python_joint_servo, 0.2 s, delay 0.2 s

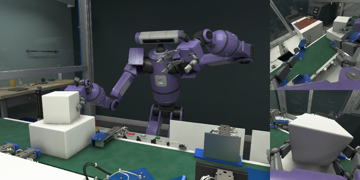R joints 57 24 13 90 -144 53 -16, 829 -229 1068, 92 28 -28, 29 -96 1, 115. L joints 84 93 -40 111 -90 48 17, 671 222 1240, 71 -41 -57, -50 -87 0, 128. Torso joints 456. Camera 1497 409 1299, -90 -39 -17, -40 92 -1
right.servo_j([0.988, 0.426, 0.233, 1.565, -2.521, 0.930, -0.277])
right.gripper.move(0.115)
left.servo_j([1.462, 1.631, -0.702, 1.938, -1.578, 0.838, 0.299])
left.gripper.move(0.128)
torso.move(0.456)

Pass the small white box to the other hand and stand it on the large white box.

right.servo_j([0.986, 0.425, 0.234, 1.563, -2.520, 0.929, -0.277])
right.gripper.move(0.128)
